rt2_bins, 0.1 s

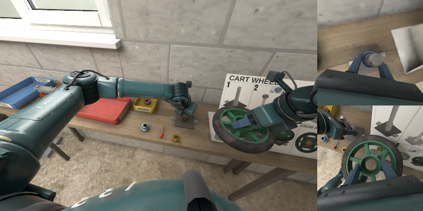R 418 -190 997, 36 22 -90, 53 -85 0, 58. L 551 -14 867, 46 -21 -86, -43 -90 -1, 46. Base. Head 14 43. Camera 110 20 1304, 71 17 -68, 24 -97 0

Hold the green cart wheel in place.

0 128 128 128 128 128 128 143 128 128 128 128 128 128 105 128 128 128 128 128
